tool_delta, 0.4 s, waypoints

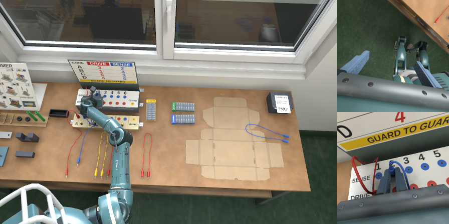R -395 1349 777, 2 66 75, 100 0 -3, 13. L -709 1080 109, 0 100 0, 94 0 34, 110. Base. Camera 2196, 1 89 45, 100 -1 0

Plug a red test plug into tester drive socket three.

R499500496500498500515 L500500500 B500500500
